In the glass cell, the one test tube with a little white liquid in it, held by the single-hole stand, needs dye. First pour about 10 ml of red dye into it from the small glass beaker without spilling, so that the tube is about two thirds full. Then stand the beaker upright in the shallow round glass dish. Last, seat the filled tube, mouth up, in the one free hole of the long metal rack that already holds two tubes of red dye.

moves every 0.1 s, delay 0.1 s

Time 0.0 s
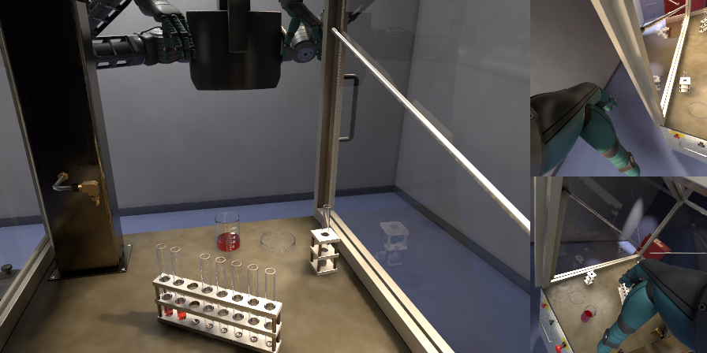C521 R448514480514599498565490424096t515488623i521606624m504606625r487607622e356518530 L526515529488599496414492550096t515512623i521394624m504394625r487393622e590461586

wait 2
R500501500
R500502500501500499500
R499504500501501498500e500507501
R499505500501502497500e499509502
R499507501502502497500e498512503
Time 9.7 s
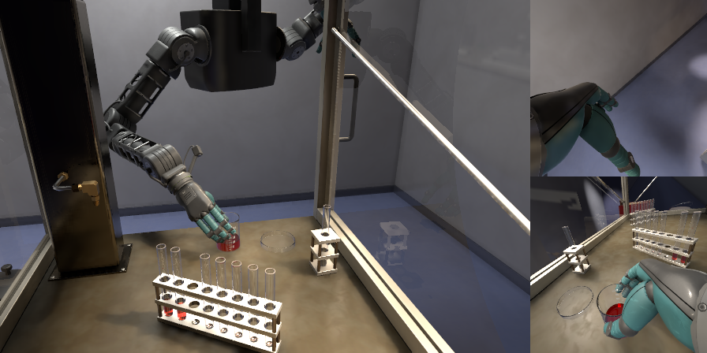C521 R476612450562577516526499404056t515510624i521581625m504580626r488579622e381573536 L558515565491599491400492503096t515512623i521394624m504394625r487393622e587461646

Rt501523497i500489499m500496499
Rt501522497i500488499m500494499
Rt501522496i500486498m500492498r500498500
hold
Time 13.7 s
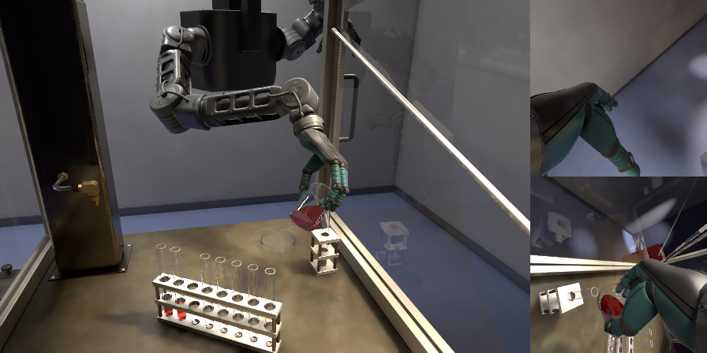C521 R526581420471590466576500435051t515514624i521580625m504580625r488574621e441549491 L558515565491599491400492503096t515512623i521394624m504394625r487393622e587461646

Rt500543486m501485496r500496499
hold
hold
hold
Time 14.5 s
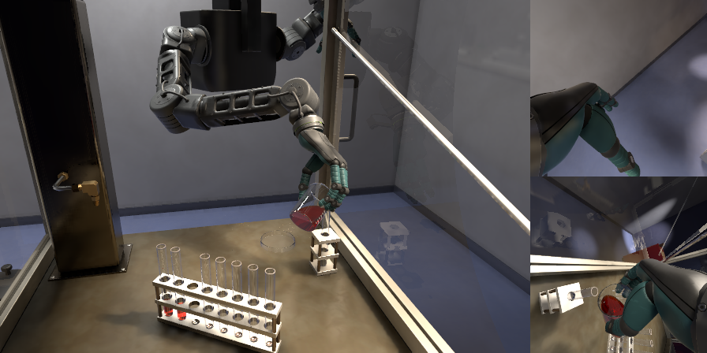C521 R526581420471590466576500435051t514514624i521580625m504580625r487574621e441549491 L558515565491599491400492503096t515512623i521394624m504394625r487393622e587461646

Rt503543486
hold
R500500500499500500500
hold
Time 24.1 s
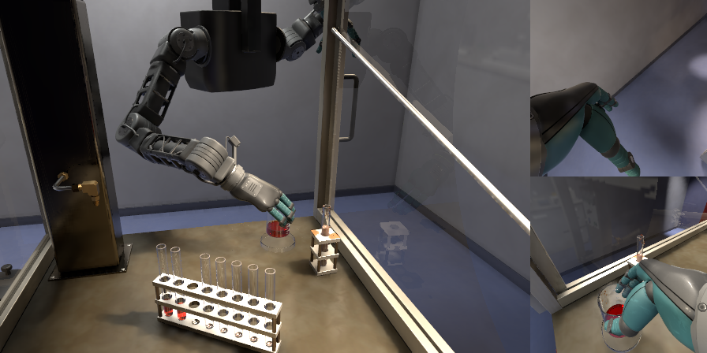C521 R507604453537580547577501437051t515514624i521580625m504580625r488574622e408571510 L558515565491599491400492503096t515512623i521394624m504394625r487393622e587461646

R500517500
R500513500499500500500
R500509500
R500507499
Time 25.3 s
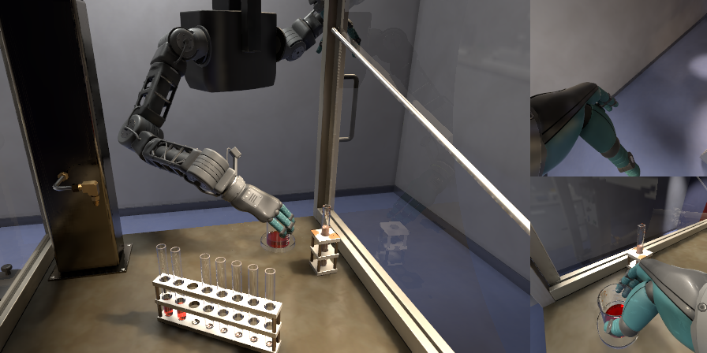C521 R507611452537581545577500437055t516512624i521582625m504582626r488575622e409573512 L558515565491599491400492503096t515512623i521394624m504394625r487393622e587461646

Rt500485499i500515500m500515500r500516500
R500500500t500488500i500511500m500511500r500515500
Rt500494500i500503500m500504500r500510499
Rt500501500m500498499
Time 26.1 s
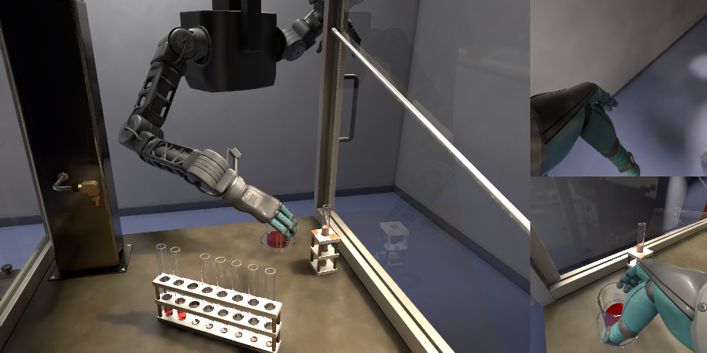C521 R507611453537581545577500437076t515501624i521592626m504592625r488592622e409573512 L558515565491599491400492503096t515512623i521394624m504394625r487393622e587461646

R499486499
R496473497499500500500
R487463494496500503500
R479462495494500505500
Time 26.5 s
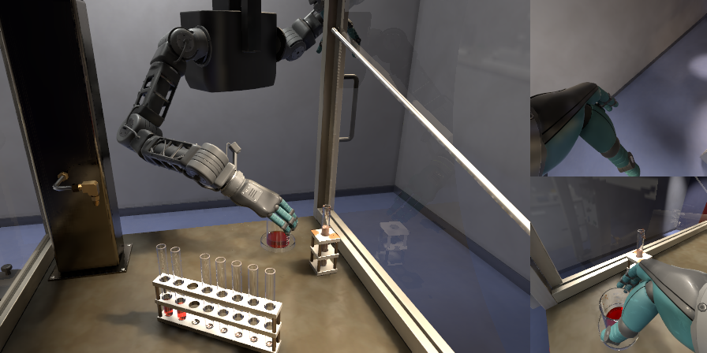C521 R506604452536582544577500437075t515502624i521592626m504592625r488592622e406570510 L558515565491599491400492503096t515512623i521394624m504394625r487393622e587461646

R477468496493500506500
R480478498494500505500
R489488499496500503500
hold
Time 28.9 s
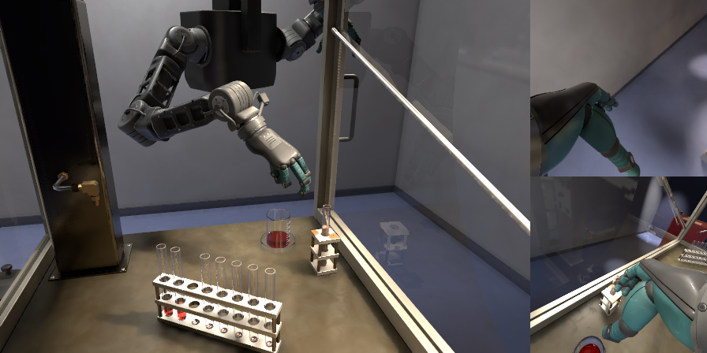C521 R518578436524595521563501423055t515509624i524579625m506580625r490540566e424558496 L558515565492599491400492503096t515512623i521394624m504394625r487393622e587461646

R537502478494508505500t501515499i499491499m500491499r500500498
R526505484496506503500t500503500i500497500m500498500r500499500
R513505491497503502500t501518497i499492499m500492498r500500499
Rt499497500i500505500m500504500r500500501
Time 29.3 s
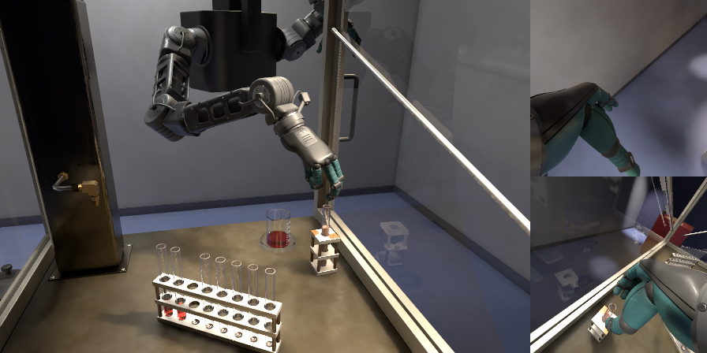C521 R531579428519597513555501417040t516519624i524573625m506575625r490540565e438555494 L558515565492599491400492503096t515512623i521394624m504394625r487393622e587461646

R500501500
Rt499491501m500505501
hold
hold
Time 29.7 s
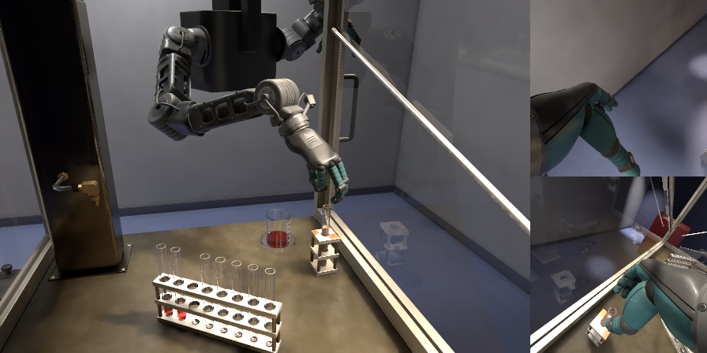C521 R532579427519597512555500416046t515517624i523578625m506578625r490540566e438555494 L558515565491599491400492503096t515512623i521394624m504394625r487393622e587461646

R500509499t500506500i500496500m500496500
R500518499
R500524500i500496500m500496500
R501523500500501500500t501503500i500499500m500499500
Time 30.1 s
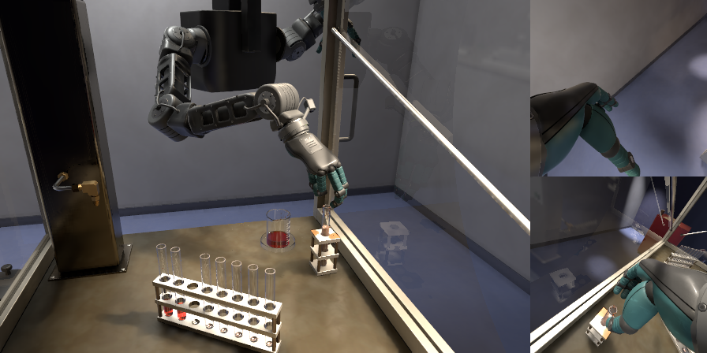C521 R532584427519598512555500416038t515521624i523574625m506574625r490540566e438557495 L558515565491599491400492503096t515512623i521394624m504394625r487393622e587461646

R501518500t501515497i500493499m500493498r500500498
R500513500500500500500t501505499i500498500m500497500r500501500
R499507500t501515496i499492499m500492498r500500498
Rt499492502i500502501m500502502r500500501
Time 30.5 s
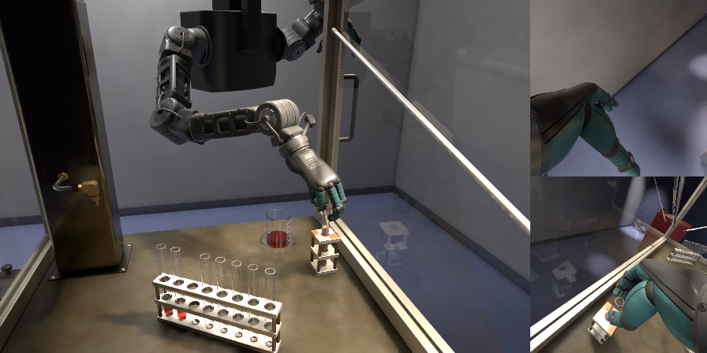C521 R532590427519598512555500416024t516530623i523570625m506569624r490541565e438559496 L558515565491599491400492503096t515512623i521394624m504394625r487393622e587461646

Rm500503501
Rt499489502
Rr500500501
hold
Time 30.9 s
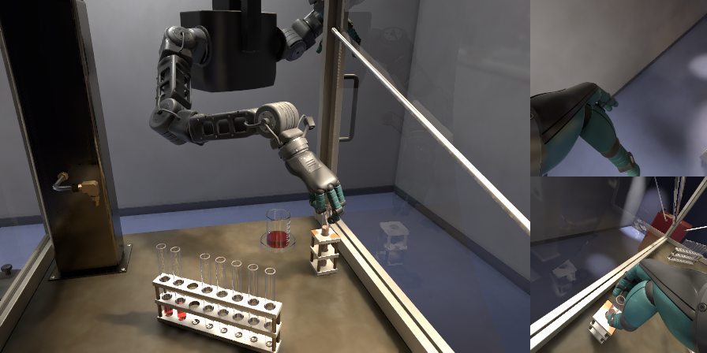C521 R532591427519598512555500416033t515523624i523571626m506571625r490540566e438559496 L558515565491599491400492503096t515512623i521394624m504394625r487393622e587461646

hold
hold
hold
hold
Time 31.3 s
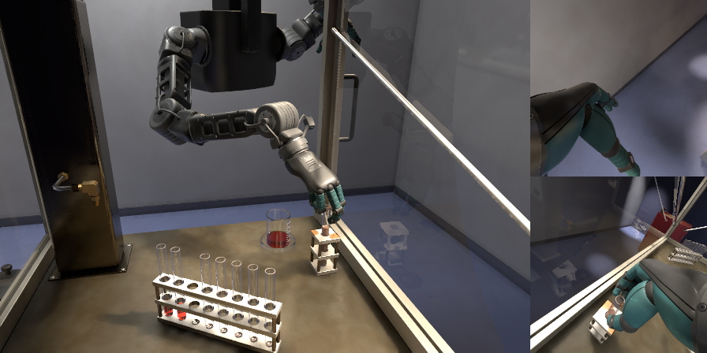C521 R532591427519598512555500416034t515523624i523571626m506571625r490540566e438559496 L558515565491599491400492503096t515512623i521394624m504394625r487393622e587461646

hold
hold
hold
Rt500505500i500495500m500495500
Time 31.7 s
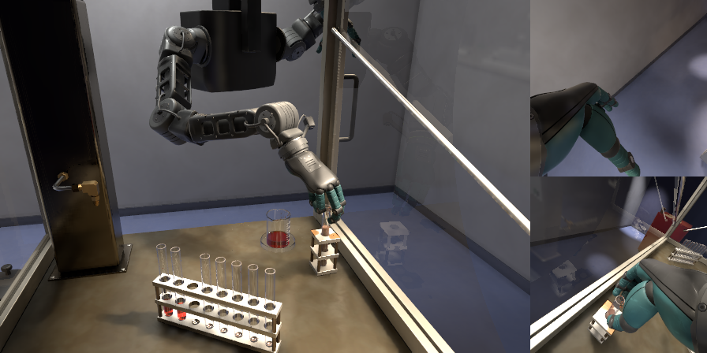C521 R532591427519598512555500416034t515523624i523571626m506571625r490540566e438559496 L558515565491599491400492503096t515512623i521394624m504394625r487393622e587461646

hold
Rt500505500i500494500m500495500
Rt500504500i500494500m500495500
Rt500504500i500494500m500495500
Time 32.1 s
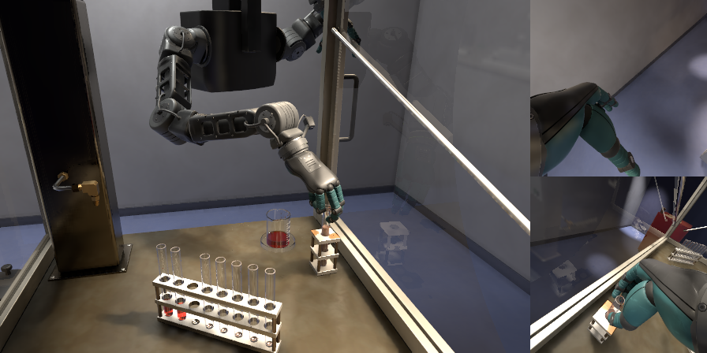C521 R532591427519598512555500416023t515528624i523565626m506566625r490540566e438559496 L558515565491599491400492503096t515512623i521394624m504394625r487393622e587461646

Rt500504500i500494500m500495500
Rt500504500i500494500m500495500
Rt500504500i500494500m500495500
Rt500504500i500494500m500495500
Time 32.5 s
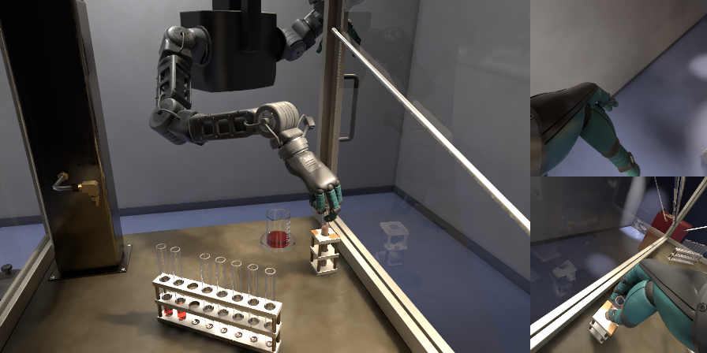C521 R532591427519598512555500416012t515532624i524558626m506560625r490540566e438559496 L558515565491599491400492503096t515512623i521394624m504394625r487393622e587461646

Rt500502499i500498499m500499499
Rt501507497i499497498m500498498r500500498
Rt501512496i499496497m500497497r500500497
Rt501511497m500496498r500500497
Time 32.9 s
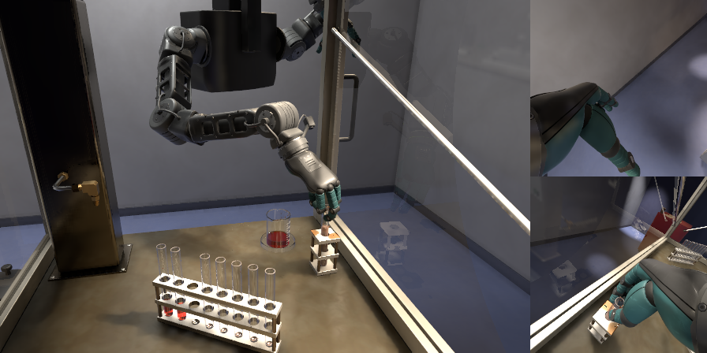C521 R532591427519598512555500416009t515533624i524556625m506558625r490540565e438559496 L558515565491599491400492503096t515512623i521394624m504394625r487393622e587461646

Rt501509498r500500497
Rt501507498i499496499m500496499r500500497
Rr500500497
Rt501505499m500497499r500500497
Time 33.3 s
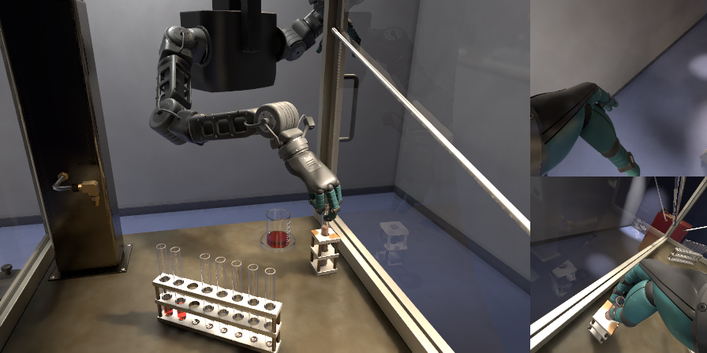C521 R532591427519598512555500416008t515534624i524556625m506559625r490540562e438559496 L558515565491599491400492503096t515512623i521394624m504394625r487393622e587461646

Rr500501497
Ri499497499
Rt501506498r500501499
hold
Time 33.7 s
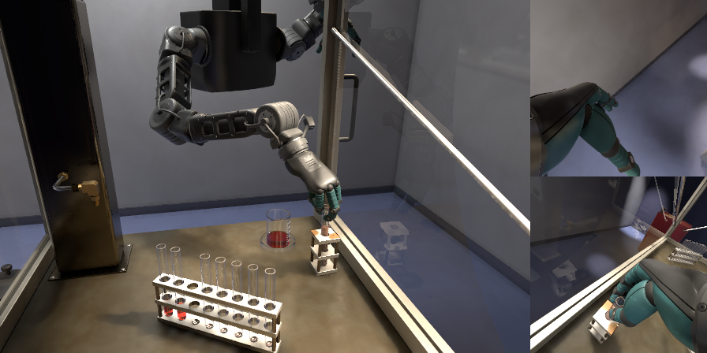C521 R532591427519598512555500416009t515533624i524556625m506559625r490541558e438559496 L558515565491599491400492503096t515512623i521394624m504394625r487393622e587461646

hold
R500490500
R500479500
R501473499
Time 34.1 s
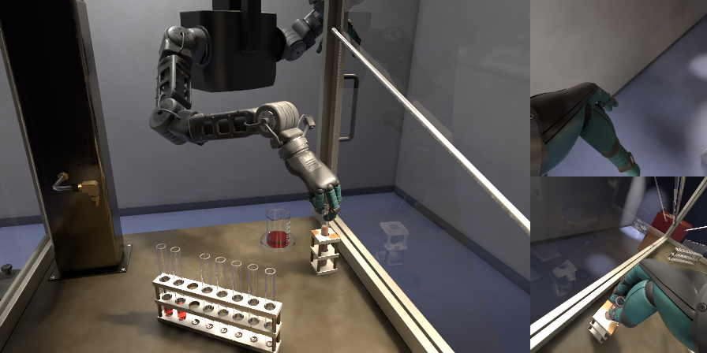C521 R532588427519598512555500416009t515533624i524556625m506559625r490542558e438558495 L558515565491599491400492503096t515512623i521394624m504394625r487393622e587461646

R500474499
R500474500
R500471500
R499464499
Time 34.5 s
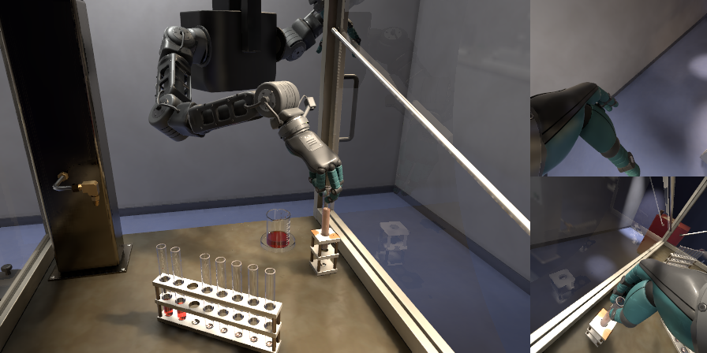C521 R532577427519598512555500416009t515533624i524556625m506559625r490542558e439554493 L558515565491599491400492503096t515512623i521394624m504394625r487393622e587461646

R494458497
R478465490500503500500
R463479483500507500500e477491494
R458492481501512500500
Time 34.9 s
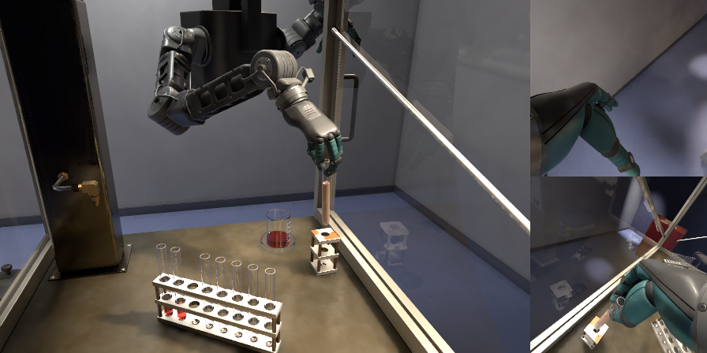C521 R526563424519597511552499415009t515534624i524556625m506559625r490542558e435549490 L558515565491599491400492503096t515512623i521394624m504394625r487393622e587461646

R461497482501516500500
R465501484500517500500
R466500485500518500500
R466501485500518501500
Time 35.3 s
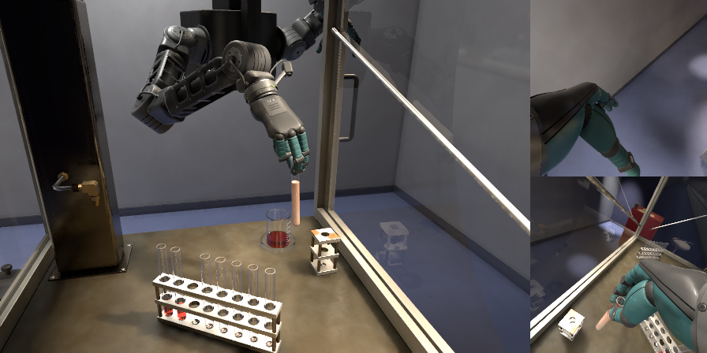C521 R510561417522597507532500405009t515534624i524556625m506559625r490542558e426550491 L558515565491599491400492503096t515512623i521394624m504394625r487393622e587461646

R467501485500518501500
R466501485500518500500
R466500485500518500500
R466500484500518500500
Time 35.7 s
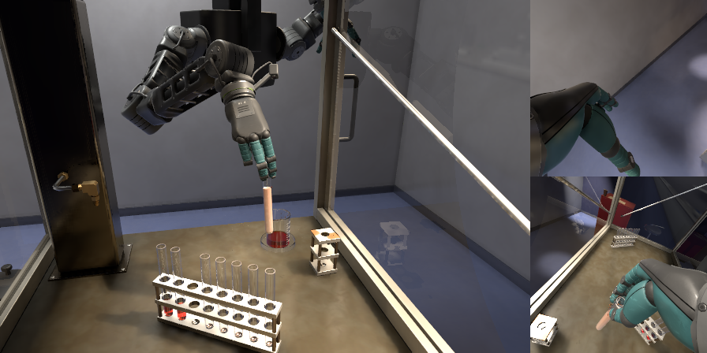C521 R496562410523597502507500400009t515534624i524556625m506559625r490542558e420550491 L558515565491599491400492503096t515512623i521394624m504394625r487393622e587461646

R467500484500518500500
R466501484500518501500
R466502483500517501500
R467504476500515500500e495493497
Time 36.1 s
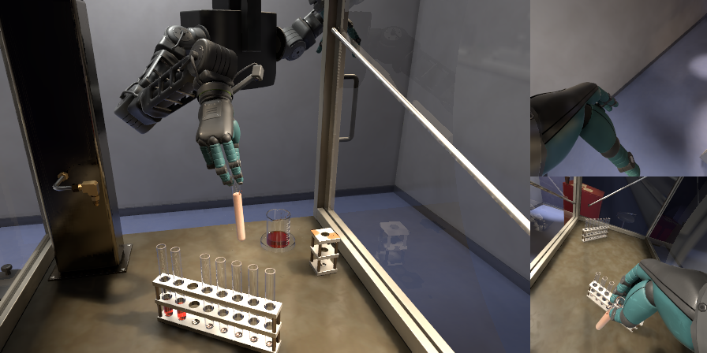C521 R482562403522597496481500402009t515534624i524556625m506559625r490542558e417549491 L558515565491599491400492503096t515512623i521394624m504394625r487393622e587461646

R469507468500512500500
R477507467500507500500
R487507473t502507498m500496498r500501499
R495505484t502508498i499496499
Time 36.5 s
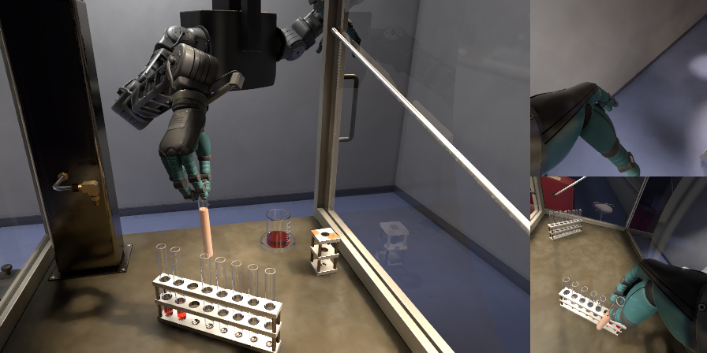C521 R471564393522597494467501406009t515534624i524556625m506559625r490542558e417546490 L558515565491599491400492503096t515512623i521394624m504394625r487393622e587461646

R498502494t502509498m499495498
Rt501508498m499496499r500501499
Rt501506499i499497499m500497499
Rr500500501
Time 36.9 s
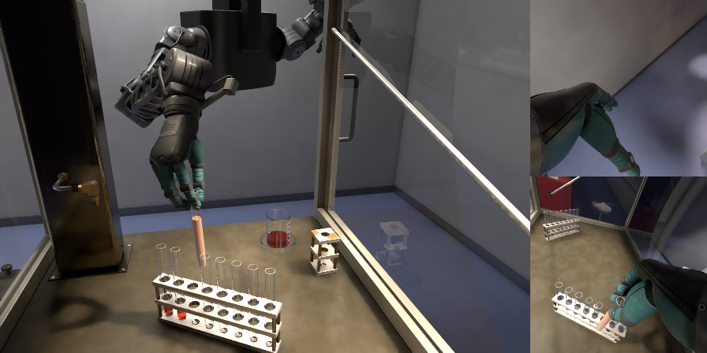C521 R470565389522597493467501406008t516534624i524557626m506558625r490543556e419545489 L558515565491599491400492503096t515512623i521394624m504394625r487393622e587461646

Rr500499501
hold
hold
hold
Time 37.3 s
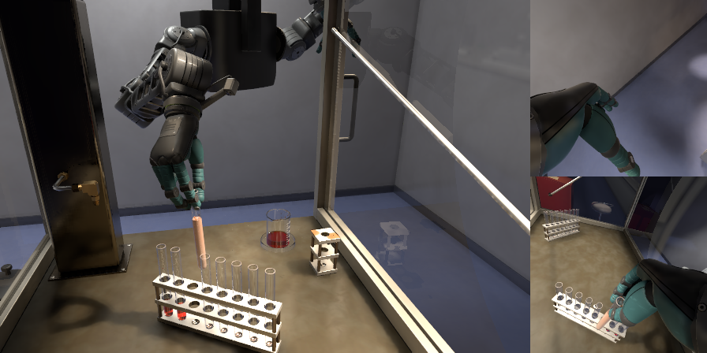C521 R470565389522597493467501406009t516534624i523557626m506558625r490542557e419545489 L558515565491599491400492503096t515512623i521394624m504394625r487393622e587461646

hold
hold
hold
hold
